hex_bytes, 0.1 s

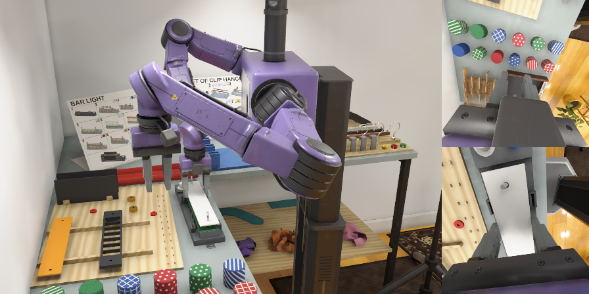R -85 649 1300, -1 100 0, 97 1 25, 55. L -135 407 856, -1 100 0, 97 0 25, 28. Base. Camera 1540, 0 36 93, 100 1 0

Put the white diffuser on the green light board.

8008008008008008004C38007F98058008008004E1800800800
